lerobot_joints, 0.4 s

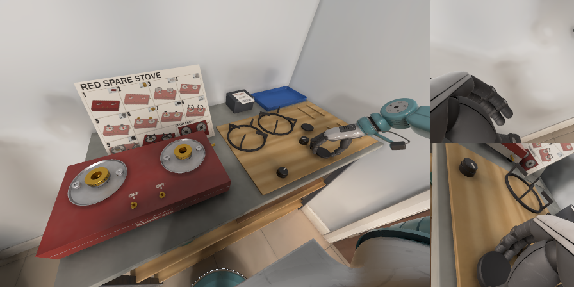R joints 105 103 -107 84 128 -64 -79, 356 -574 845, 0 0 -100, 70 72 0, 48, tips 15 15 125, 24 78 125, 7 79 125. L joints 110 81 -85 92 74 -72 31, 544 522 1007, 0 0 -100, -95 -31 0, 22, tips 15 -28 124, 23 -65 125, 7 -65 125. Torso joints 221. Base. Head -23 46. Camera 179 -31 1276, 64 -27 -72, -39 -92 0
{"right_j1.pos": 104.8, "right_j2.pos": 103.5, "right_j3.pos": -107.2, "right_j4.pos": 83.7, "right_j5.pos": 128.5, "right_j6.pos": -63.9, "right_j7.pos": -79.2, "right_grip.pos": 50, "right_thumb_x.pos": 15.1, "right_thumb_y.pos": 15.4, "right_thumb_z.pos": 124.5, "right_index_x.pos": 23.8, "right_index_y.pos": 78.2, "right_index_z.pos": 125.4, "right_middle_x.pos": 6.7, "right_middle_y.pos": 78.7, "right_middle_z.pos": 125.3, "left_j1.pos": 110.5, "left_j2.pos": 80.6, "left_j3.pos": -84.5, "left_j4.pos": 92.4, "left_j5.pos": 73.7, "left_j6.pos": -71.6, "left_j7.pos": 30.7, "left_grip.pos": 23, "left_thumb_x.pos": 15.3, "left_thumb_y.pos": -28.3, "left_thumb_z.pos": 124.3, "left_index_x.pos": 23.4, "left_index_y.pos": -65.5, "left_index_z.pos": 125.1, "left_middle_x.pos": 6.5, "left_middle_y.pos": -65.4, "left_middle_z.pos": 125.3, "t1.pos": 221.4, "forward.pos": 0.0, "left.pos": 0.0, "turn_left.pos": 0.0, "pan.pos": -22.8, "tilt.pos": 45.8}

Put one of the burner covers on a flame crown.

{"right_j1.pos": 104.8, "right_j2.pos": 104.1, "right_j3.pos": -105.0, "right_j4.pos": 84.7, "right_j5.pos": 127.3, "right_j6.pos": -65.3, "right_j7.pos": -77.3, "right_grip.pos": 34, "right_thumb_x.pos": 16.1, "right_thumb_y.pos": 29.4, "right_thumb_z.pos": 122.5, "right_index_x.pos": 22.8, "right_index_y.pos": 71.2, "right_index_z.pos": 124.4, "right_middle_x.pos": 6.7, "right_middle_y.pos": 70.7, "right_middle_z.pos": 123.3, "left_j1.pos": 110.5, "left_j2.pos": 80.6, "left_j3.pos": -84.5, "left_j4.pos": 92.4, "left_j5.pos": 73.7, "left_j6.pos": -71.5, "left_j7.pos": 30.7, "left_grip.pos": 23, "left_thumb_x.pos": 15.1, "left_thumb_y.pos": -28.1, "left_thumb_z.pos": 124.3, "left_index_x.pos": 23.4, "left_index_y.pos": -65.6, "left_index_z.pos": 125.0, "left_middle_x.pos": 6.7, "left_middle_y.pos": -64.9, "left_middle_z.pos": 125.3, "t1.pos": 221.4, "forward.pos": 0.0, "left.pos": -0.1, "turn_left.pos": 0.0, "pan.pos": -22.7, "tilt.pos": 45.8}
